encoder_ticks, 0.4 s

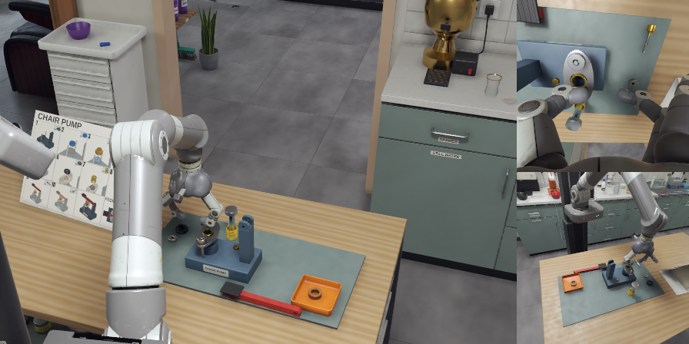R joints -11 41 -12 82 -9 69 -99, 691 43 137, -1 1 -100, 21 98 1, 41, tips 0 -33 158, 30 122 159, 0 32 160, -30 122 159. Torso joints 816. Camera -760 -340 1285, 83 11 -55, 13 -99 -1
1920,2514,1917,2979,1943,2830,918,41,0,-33,158,30,122,159,0,32,160,-30,122,159,816

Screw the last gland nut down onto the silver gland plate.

1926,2590,1979,2864,1904,2867,775,41,0,-34,158,30,125,156,0,32,160,-30,126,155,815
